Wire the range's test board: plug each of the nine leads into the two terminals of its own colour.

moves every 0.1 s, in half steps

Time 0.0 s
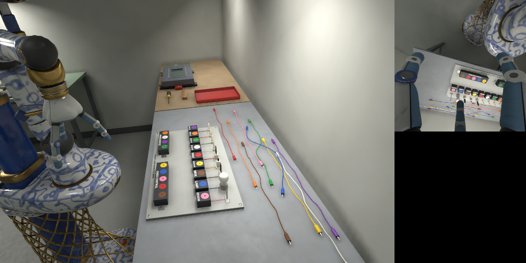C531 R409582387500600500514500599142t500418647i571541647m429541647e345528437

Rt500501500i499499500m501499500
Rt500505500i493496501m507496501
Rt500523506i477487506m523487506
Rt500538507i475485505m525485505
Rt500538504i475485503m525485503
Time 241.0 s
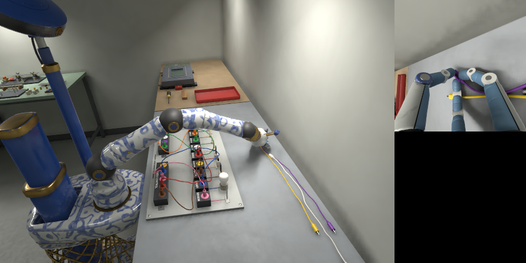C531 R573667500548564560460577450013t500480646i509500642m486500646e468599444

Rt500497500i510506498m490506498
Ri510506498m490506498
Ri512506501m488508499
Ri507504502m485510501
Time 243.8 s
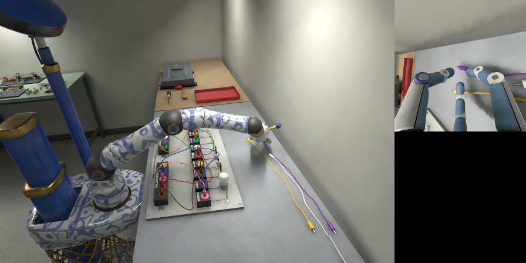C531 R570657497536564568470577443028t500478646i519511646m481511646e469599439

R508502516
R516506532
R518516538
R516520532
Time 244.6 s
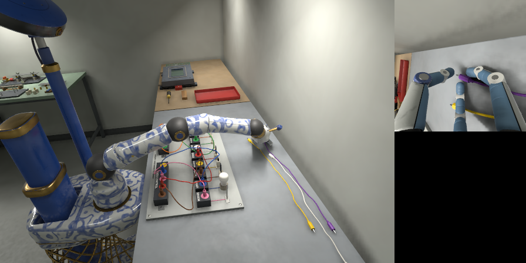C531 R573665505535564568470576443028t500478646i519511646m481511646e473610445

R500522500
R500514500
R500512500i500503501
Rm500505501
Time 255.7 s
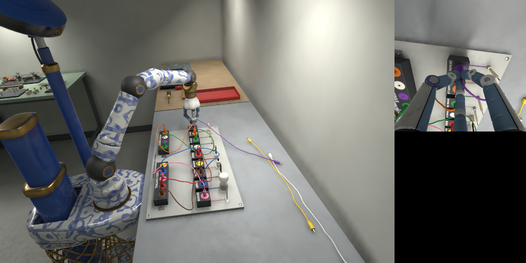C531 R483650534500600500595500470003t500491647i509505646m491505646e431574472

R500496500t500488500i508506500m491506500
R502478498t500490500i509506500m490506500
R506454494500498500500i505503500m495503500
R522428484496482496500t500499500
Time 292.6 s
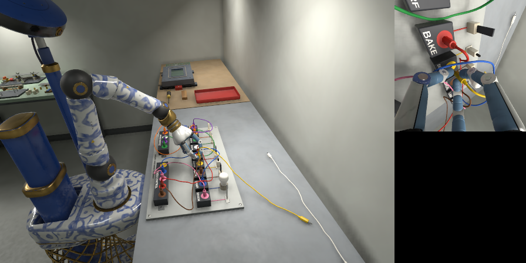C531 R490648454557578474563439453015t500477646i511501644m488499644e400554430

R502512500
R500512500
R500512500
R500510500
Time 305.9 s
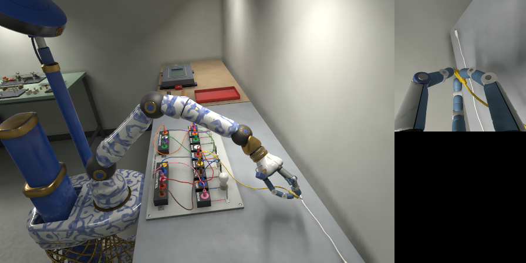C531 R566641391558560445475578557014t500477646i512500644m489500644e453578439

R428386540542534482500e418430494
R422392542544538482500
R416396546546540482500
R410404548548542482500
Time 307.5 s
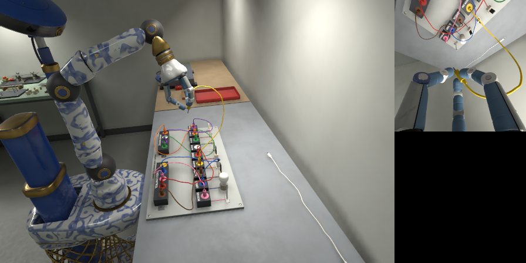C531 R483576436538590476591469527014t500477646i512500644m489500644e390554425

R384466568522568490500
R386488566518564486500
R394518562514562486500
R412560552510560484500
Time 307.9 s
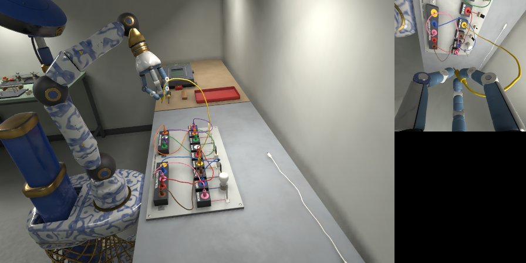C531 R462573447535589473590460486014t500477646i512500644m489500644e380555423

R436598540506556482500e460510486
R460624524502554480500e468508490
R480634512502550478500e478506500
R492638506500546476500e490502510
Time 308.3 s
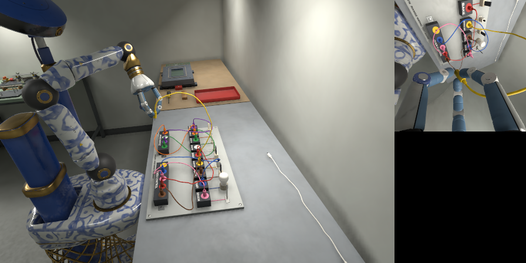C531 R450594454535585461571449451014t500477646i512500644m489500644e373557421

R494638504500540478500
R496640504500530484500
R498636502500518488500
R498626500502510494500
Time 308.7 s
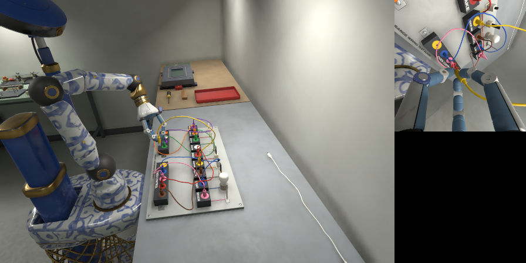C531 R450623455535579450548439437014t500477646i512500644m489500644e377556426

R498610500
R498584500
R498560500
R498532500
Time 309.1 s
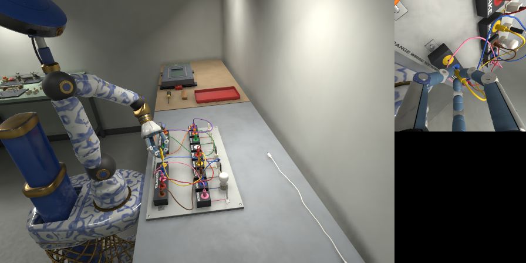C531 R449646455536578449544438435014t500477646i512500644m489500644e385554431

R500510500
hold
hold
hold
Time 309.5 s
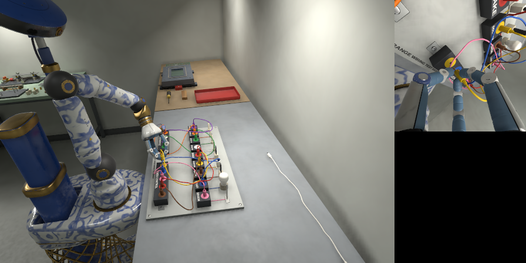C531 R449647455535579450545439435014t500477646i512500644m489500644e386554431

hold
hold
R498506516498500498500
R498512530
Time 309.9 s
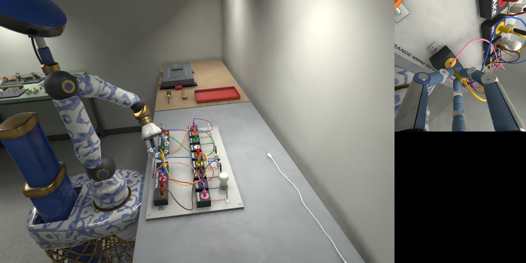C531 R449647456536579450544438435014t500477646i512500644m489500644e387554432

R498516524
R500514504498500500500
R502508484
R504504472500500500500
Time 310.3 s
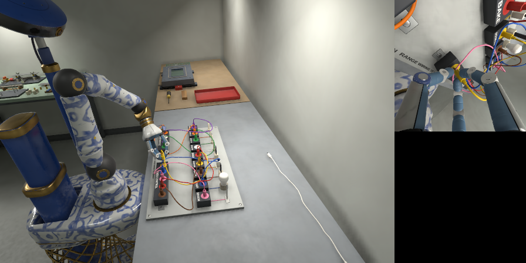C531 R449650458536578448544437436014t500477646i512500644m489500644e391554434

R506500464
R506500464
R504500476
R502498488
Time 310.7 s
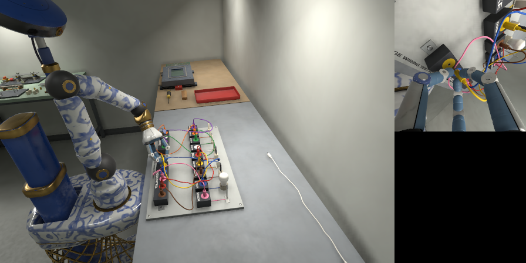C531 R451650452536578449544437436014t500477646i512500644m489500644e386554431

R500492498
R500488506
R496484522
R494484532
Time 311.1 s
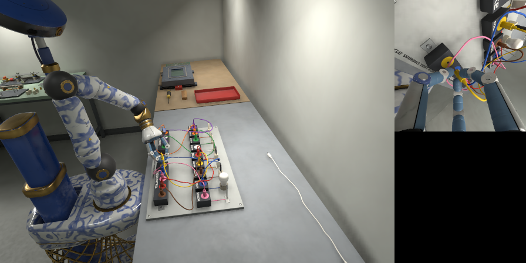C531 R450648453536578449544437436014t500477646i512500644m489500644e386554431

R496488524
hold
hold
hold
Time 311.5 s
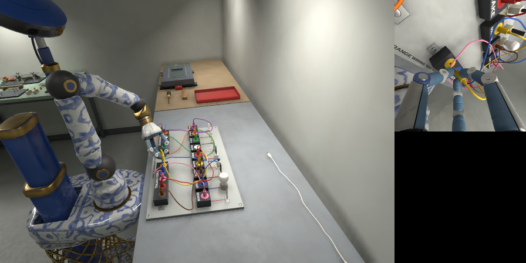C531 R450647456536578449544437436014t500477646i512500644m489500644e387554432

R502506492
R504514486
R504516488
R500516498
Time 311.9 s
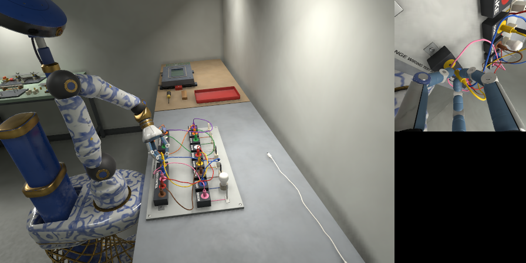C531 R450649454536578449544437436014t500477646i512500644m489500644e387554432

R496510512
R492504522
R492500528
R492498526
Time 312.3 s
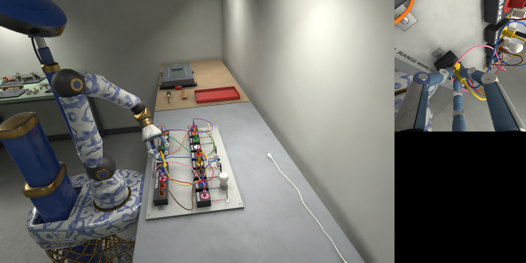C531 R449650458536578449544437436014t500477646i512500644m489500644e390554434

R494500520
R496498510
R500494500
R502488492
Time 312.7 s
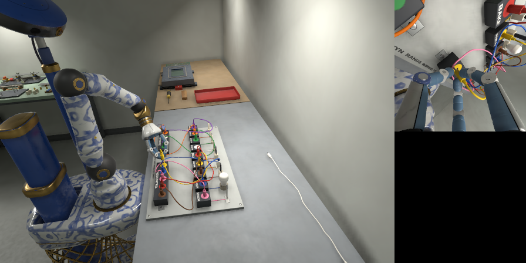C531 R448649460536578449544437436014t500477646i512500644m489500644e392554435

R506484480
R510482470
R508488476
hold
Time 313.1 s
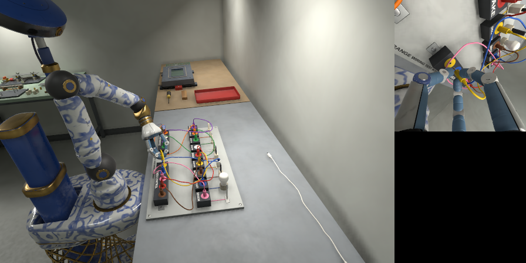C531 R450647455536578449544437436014t500477646i512500644m489500644e386554432

hold
hold
hold
R500506498
R500514494
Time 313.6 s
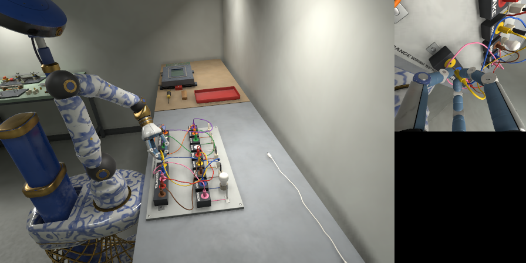C531 R450647455536578449544437436014t500477646i512500644m489500644e387554432

R500516496
R500514502
R500508512
R498504522
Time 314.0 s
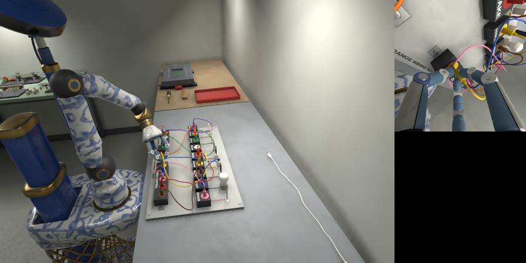C531 R450650456536578449544437436014t500477646i512500644m489500644e389554433

R498500528
R498500530
R500500530
R500502528
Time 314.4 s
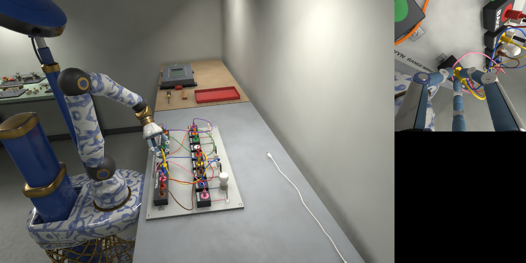C531 R449650463536578449544437436014t500477646i512500644m489500644e394554436

R500502522
R498500514
R500496500
R500496488
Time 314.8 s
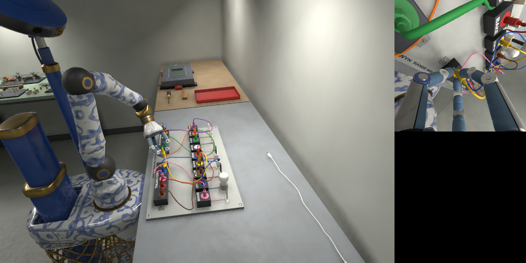C531 R449650464536578449544437436014t500477646i512500644m489500644e397554437

R502492474
R502486466
R502484462
R500486464
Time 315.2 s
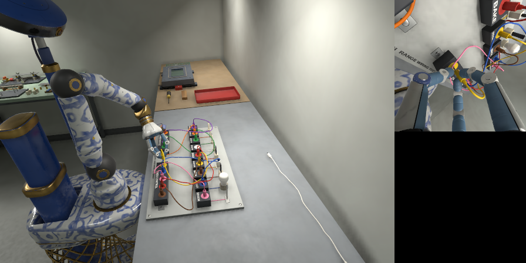C531 R450648458536578449544437436014t500477646i512500644m489500644e390554433

R500490478
R500496492
hold
hold
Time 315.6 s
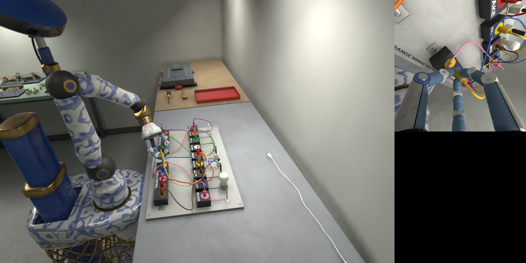C531 R450647456536578449544437436014t500477646i512500644m489500644e387554432

R500504500
R500512498
R502514498
R500514500
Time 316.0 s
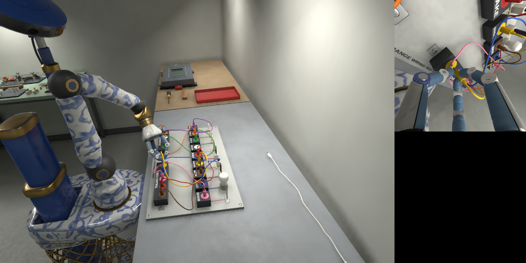C531 R450649455536578449544437436014t500477646i512500644m489500644e388554432

R500514500
R500512500
R500510500
R500510500
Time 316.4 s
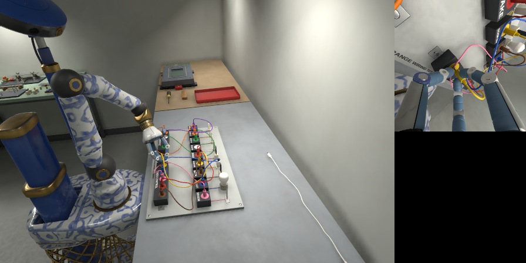C531 R450651455536578449544437436014t500477646i512500644m489500643e390554434

R500510500
R500510500
hold
hold
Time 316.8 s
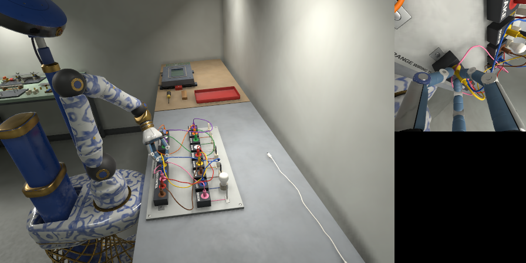C531 R450653456536578449544437436014t500477646i511501644m489500643e391554434

hold
Rt500504500i510506498m490506498
hold
Ri510506498m490506498
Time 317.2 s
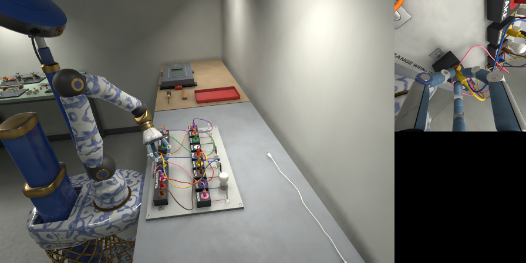C531 R450653455536578449544437436022t500481646i518505642m482505641e391554434

Ri508506501m492506501
Ri500503504m499504504
Ri496502504m504502504
Ri495500503m505500503
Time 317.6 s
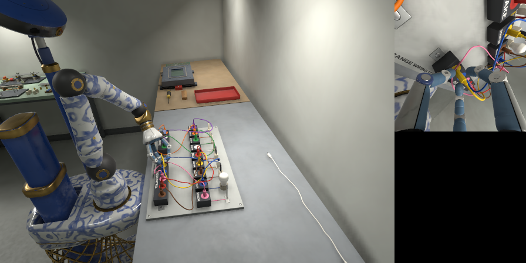C531 R450653455536578449544437436026t500481646i520510645m480509645e391554434

Ri496500501m504500502
hold
hold
hold
R502494498512500508500
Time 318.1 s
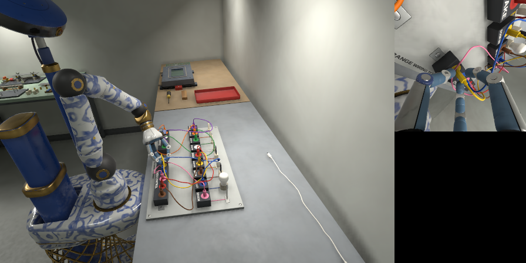C531 R450653455536578449544437436023t500481646i517509646m483510647e391554434

R502488496526500518500
R502482494540500528500
R506480494548500534500
R508480492550500534500
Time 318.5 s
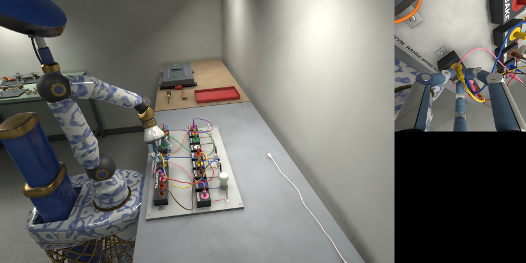C531 R450650455520593471553464423023t500481646i517509646m483509647e380555428

R508482492546500532500
R506486494538500524500
R506490496526500518500
R502496498514500510500
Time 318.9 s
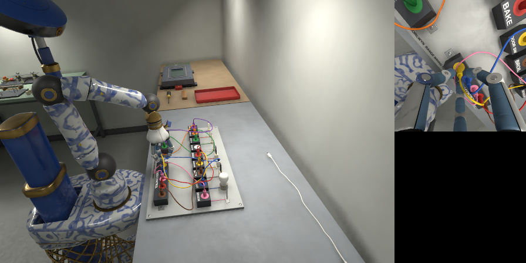C531 R451647454502600498557497418023t500481646i517509646m483509647e380555425

hold
hold
hold
hold
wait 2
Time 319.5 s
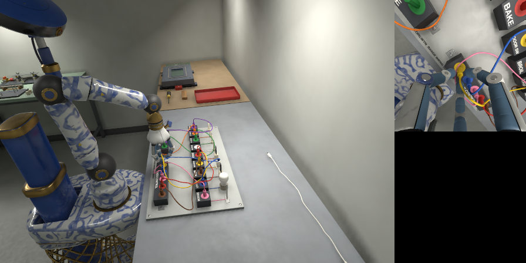C531 R451647454500600500557500418023t500481646i517509646m483509647e380555425

R498500498
hold
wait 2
Rt500502500i498500500m503499500
R502502498t500505500i497498500m504498500
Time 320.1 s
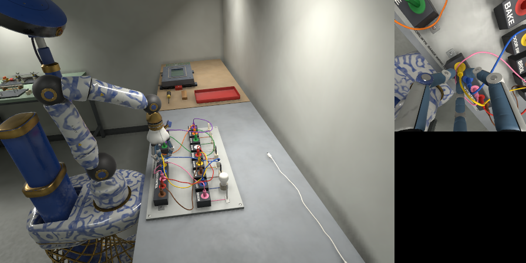C531 R451647454500600500557500418022t500482646i517509646m484509647e380555425

Ri497498500m504498500
Rt500505500i497498500m504497500
Rt500505500i496498500m504497500
R498502500t500505500m505497500
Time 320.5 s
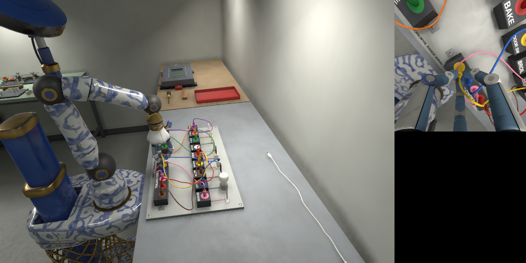C531 R451648454500600500557500418011t500488647i513507646m488506647e380555425

R500510500t500505500i496498500m505497500
R500518500t500505500i496498500m505497500
R500522500t500499500i496498500m501500499
R500526500t500505497i493496496m508494495
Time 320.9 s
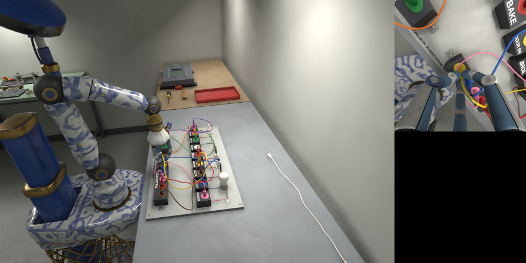C531 R451649454501600500557500418004t500492646i510506647m492506647e381555425

R500526500i494496496m508495495
R500524500
hold
R502516498
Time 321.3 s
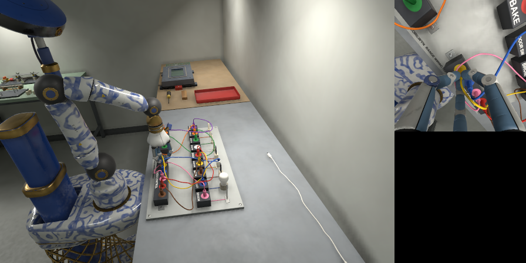C531 R450651454501600500557500418003t500492646i510505646m492504646e381555425

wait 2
R502508498t500503499i496498498m506497498
R502500498t500496500i501502499m499501499
R502498498t500488501i508505501m491506501
R502494498t500486500i510507501m488507500
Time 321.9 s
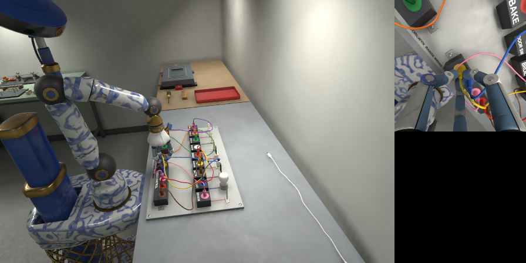C531 R451650454500600500557500418015t500484646i514508646m488507646e381555425

R504476500t500489501m489506501
R508454500t500495500m494503500
R528430500506504502500
R554416500512510502500
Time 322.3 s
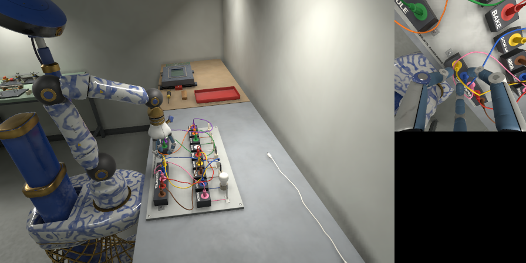C531 R455639454500600503555502417031t500476647i520512646m480511646e380555425

R584422498518516502500
R606434498522520502500
R624452498526524504500
R632470498528526504500
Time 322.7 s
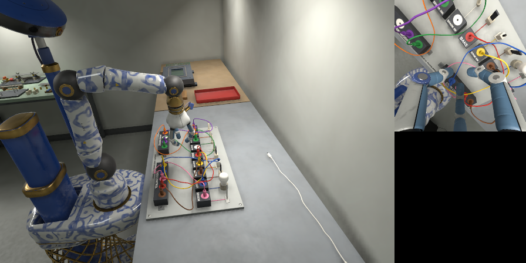C531 R477626454498598519542518411031t500476646i520512646m480511646e395554429

R636484496532528502500
R636492496534530502500
R638498496534530502500
R638504498534530502500
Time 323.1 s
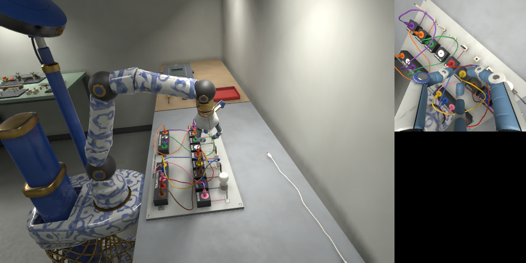C531 R505624455501591541523540411031t500476646i520512646m480511646e420558433

R636510498534532500500
R634516498536532500500
R634522500536532500500
R636530502536530502500
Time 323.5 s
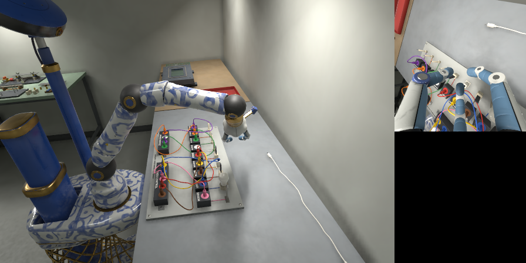C531 R533627456511579561503561421031t500476646i520512646m480511646e443569430

R630538506534530502500
R626550508532530500500
R618564512530528500500
R608580516528526500500
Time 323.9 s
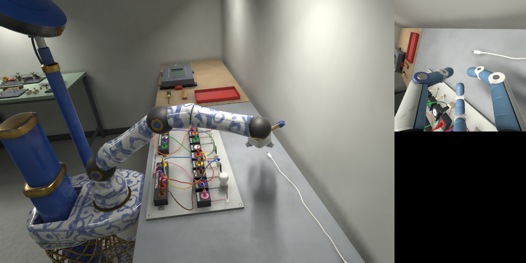C531 R558638458521565573488576436031t500476646i520512646m480511646e462588425

R586590518526522500500
R560592520522518500500e540572498
R536580518514514500500
R518562516
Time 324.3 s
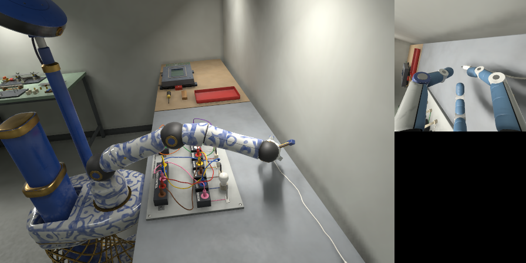C531 R569654462529556578481583448031t500476646i520512646m480511646e472604424

R508534508504504500500
hold
hold
hold
